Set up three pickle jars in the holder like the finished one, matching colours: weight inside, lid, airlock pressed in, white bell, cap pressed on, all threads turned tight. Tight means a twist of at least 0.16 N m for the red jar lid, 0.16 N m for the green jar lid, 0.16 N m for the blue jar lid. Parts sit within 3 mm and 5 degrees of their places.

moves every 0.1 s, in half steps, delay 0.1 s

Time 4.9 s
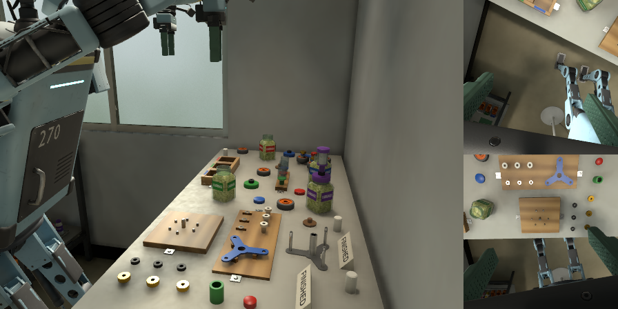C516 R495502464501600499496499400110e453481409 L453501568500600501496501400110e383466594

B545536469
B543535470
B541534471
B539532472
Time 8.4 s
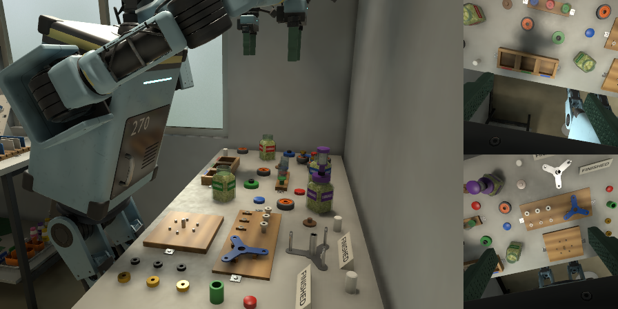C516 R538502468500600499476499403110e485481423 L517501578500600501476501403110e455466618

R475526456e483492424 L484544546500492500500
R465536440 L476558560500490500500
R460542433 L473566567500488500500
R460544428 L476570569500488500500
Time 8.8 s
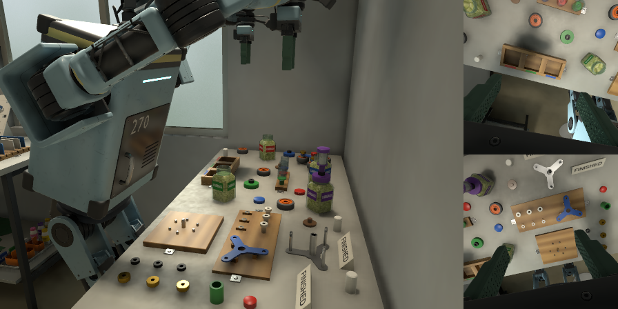C516 R531509456501600499476499403080e481482404 L513512590500600500483500401092e450481629

R460542428e442470416 L482570567502488501500e453556526
R460542428501500503500e436466423 L484572566502488501500e430500500
R453542420 L491578576500484500500e432474488
R450552412 L509586583500482500500e461488494
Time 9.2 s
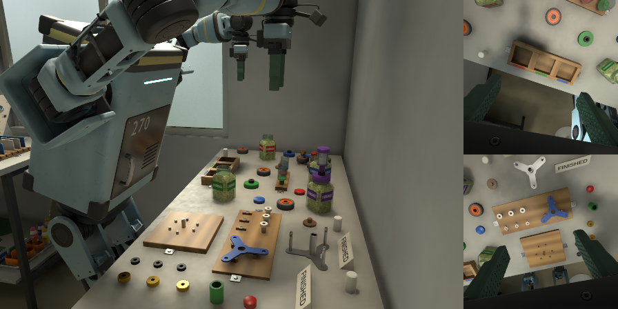C516 R522518440501600499476499403080e470481386 L509529606500600500493500400092e438485631

R451558406 L532596583500482500500
R451558408 L550596582501484498500
R447556406 L560594580503484499500
R445556405502500501500e421544431 L563592575502484501500
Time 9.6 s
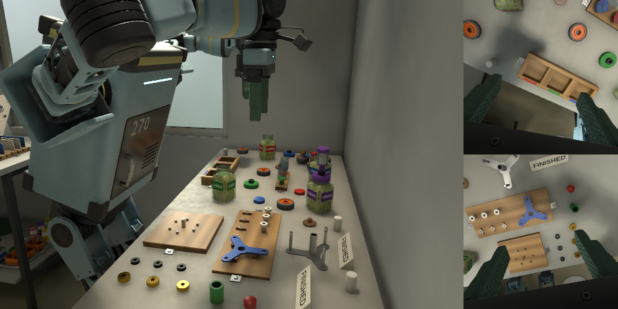C516 R511531419501600499476500403080e456491367 L519549623500600500505500400092e442490633

R445558405e414544436 L571592572500482500500
R449556407e414542448 L576588570501482498500
R449556407 L579584569501484498500
R449554407 L579576565501484498500
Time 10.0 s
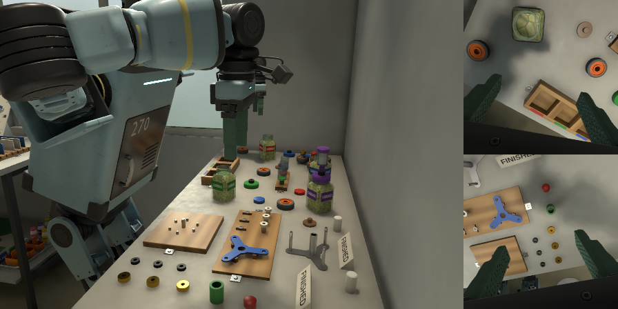C516 R500543398501600500476501403080e437500354 L534568639500600500518500402092e457504635

R450556409 L564566550500486500500
R453550416 L547548535500490500500
R460540433 L529526519
R473530452
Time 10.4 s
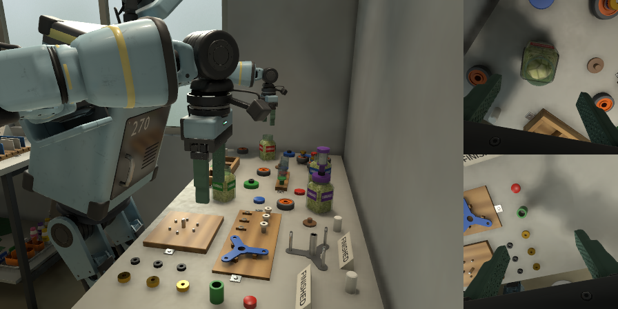C516 R490554380500600501476501403080e419510349 L544579647499600500525500403092e469518633

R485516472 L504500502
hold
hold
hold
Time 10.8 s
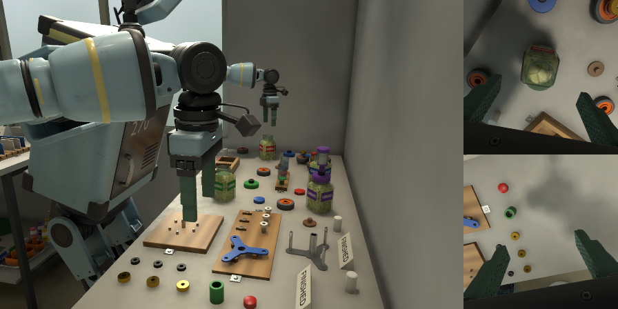C516 R488556377500600500476500403080e416511349 L545579647500600500525500403092e469519633

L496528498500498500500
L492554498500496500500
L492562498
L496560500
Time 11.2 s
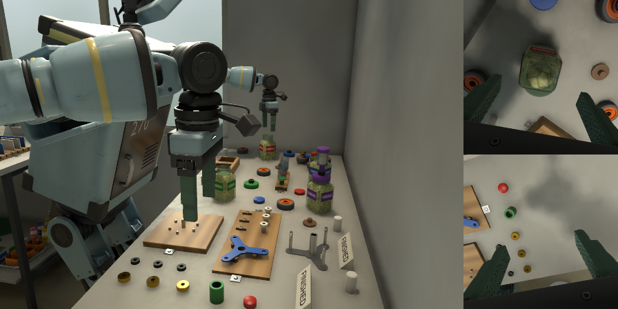C516 R488556377500600500476500403080e416511349 L544588647500600500526500404092e469519633

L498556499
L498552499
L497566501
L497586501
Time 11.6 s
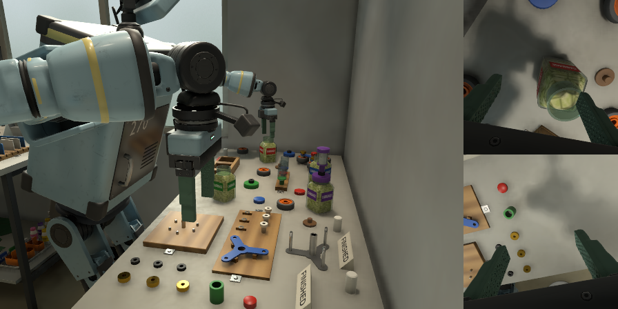C516 R487557376500600500476501403080e416511349 L544593647504600497527496404092e469521633

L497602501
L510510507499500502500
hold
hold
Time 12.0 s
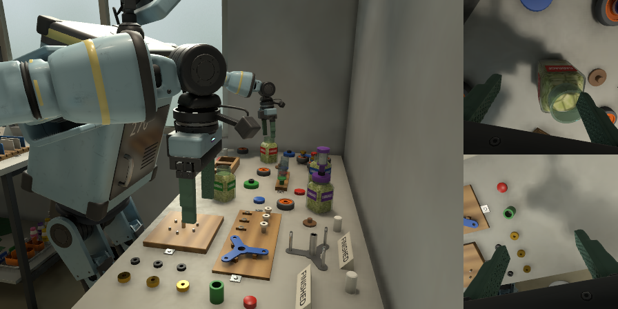C516 R488557377500600500476500403080e416511349 L546594648507599491526489404093e469521633

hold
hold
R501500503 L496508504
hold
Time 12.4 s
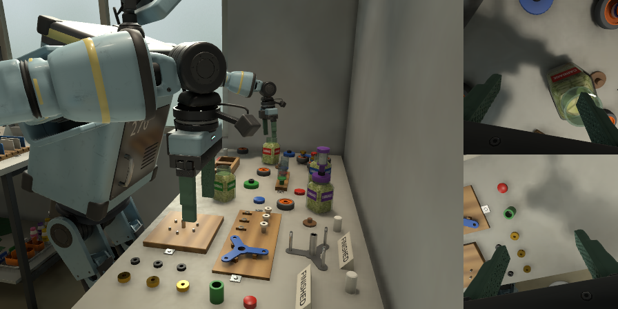C516 R488556377500600500476500403080e416511349 L546593647506600493527491404092e469521633

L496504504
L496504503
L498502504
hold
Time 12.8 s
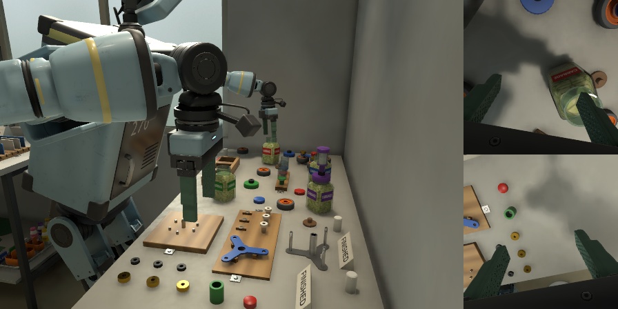C516 R488557377500600500476500403080e416511349 L545593647506600494526492404092e469521633

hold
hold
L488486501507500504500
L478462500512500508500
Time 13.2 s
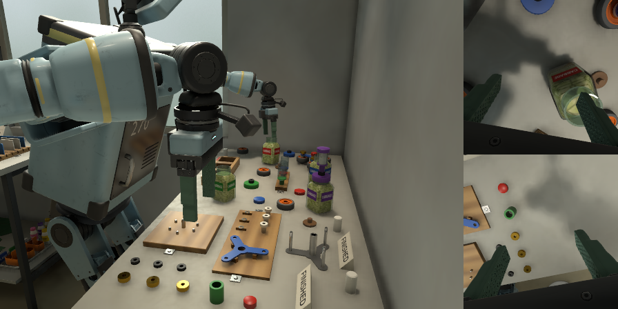C516 R488557377500600500476500403080e416511349 L545592647505600496527494404092e469520633

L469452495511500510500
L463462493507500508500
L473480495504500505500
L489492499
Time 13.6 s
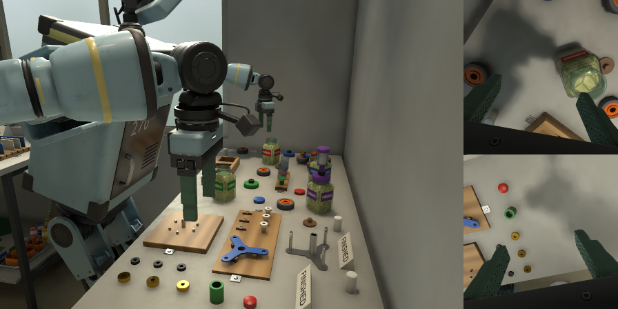C516 R488556377500600500476500403080e416511349 L538584646499600502527502404092e464511634

hold
hold
L517478493500508500500
L533452483500516500500
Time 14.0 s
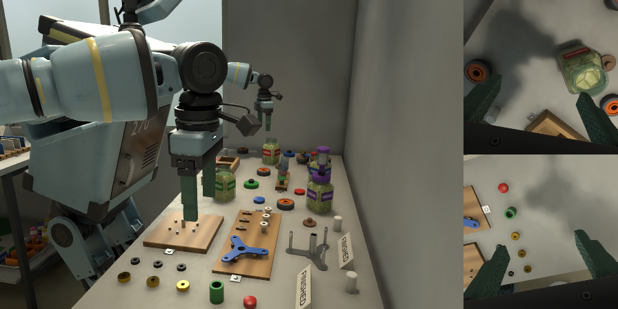C516 R488556377500600500476500403080e416511349 L539582646499600502524502403092e465512634

L550430476500524500500
L562416471500530500500
L565410470502532501500
L563410469502532501500
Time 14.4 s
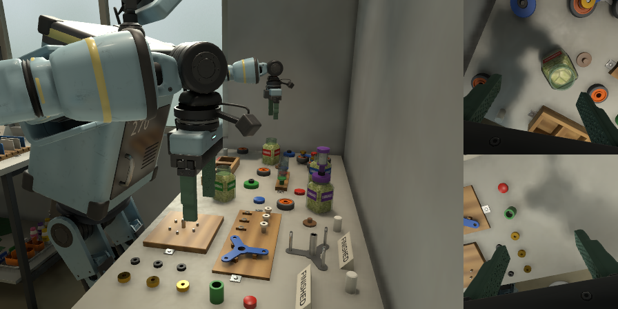C516 R488556377500600500476500403080e416511349 L552565640500600502504502400092e477525630

L549418469500530500500
L532430472500530500500e557482468
L506448479500530500500e514468494
L477472484500530500500e472474520
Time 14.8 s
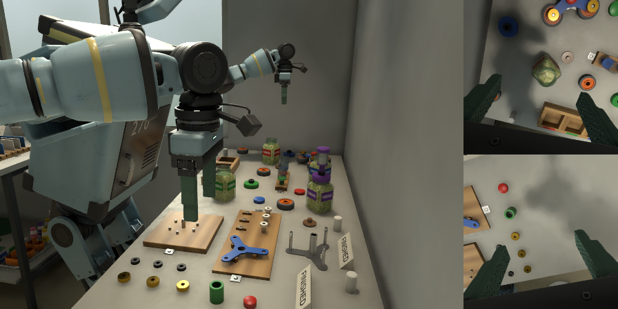C516 R488556377500600500476500403080e416511349 L559549634500600502481502402092e488524623

L449506490500532500500
L427534494500534500500
L428562497500536500500
L443592498498536499500
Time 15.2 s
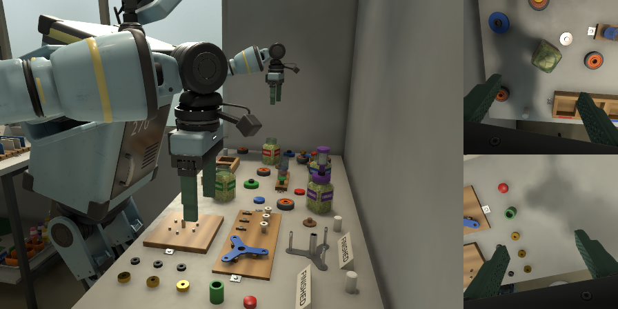C516 R488556377500600500476500403080e416511349 L546556632500600502457502410092e470517633

L465610502498534499500
L487610509498532499500
L497596510500526500500
L501570507500518500500
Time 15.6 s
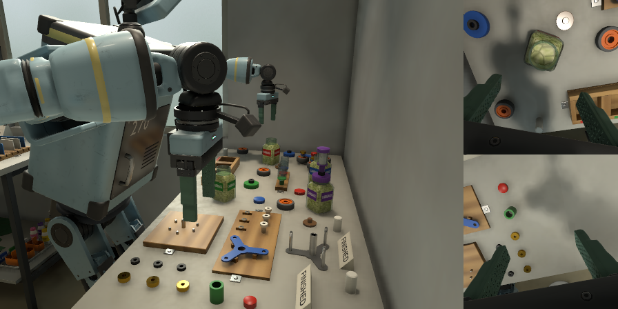C516 R488557377500600500476500403080e416511349 L541578634500600501437501423092e464513635

L500542504500512500500
L499516502
hold
hold
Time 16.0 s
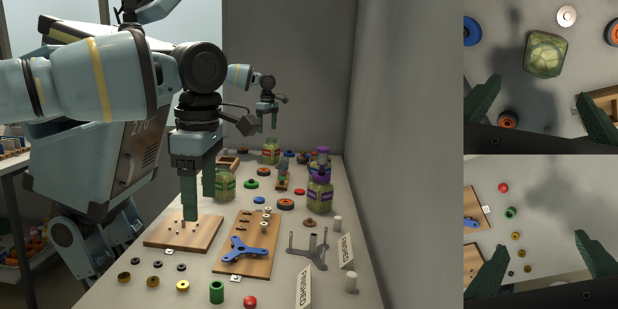C516 R488556377500600500476500403080e416511349 L541584634500600501433501426092e465514634

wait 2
L515516488500508500500
L527534478500516500500
L524546479499516502500
L516548486500510500500
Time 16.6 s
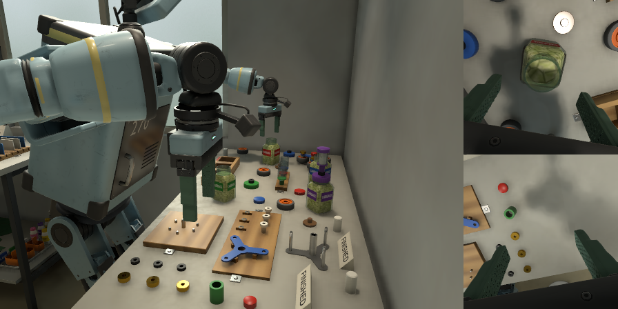C516 R488557377500600500476500403080e416511349 L544589631500600501427501431092e468518634

L508550493
L501548498
L500548500
L500548500
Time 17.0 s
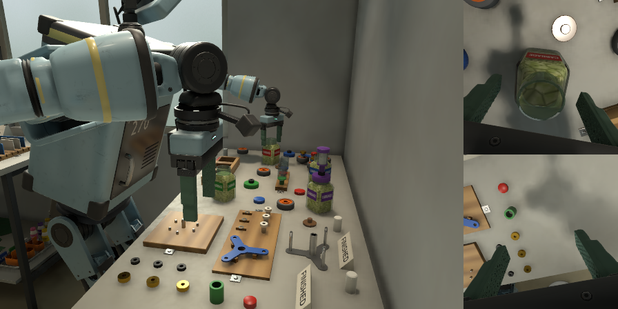C516 R488556377500600500476500403080e416511349 L546601630500600501425501433092e471524632

L500544500
L500534500
L500520500
hold
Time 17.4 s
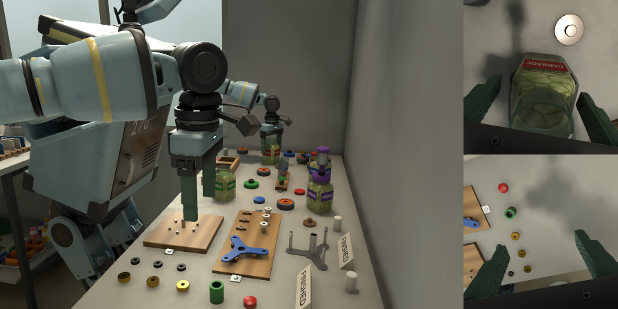C516 R488556377500600500476500403080e416511349 L545608630500600501425501433092e473527631

hold
L500500500500500500467
hold
hold
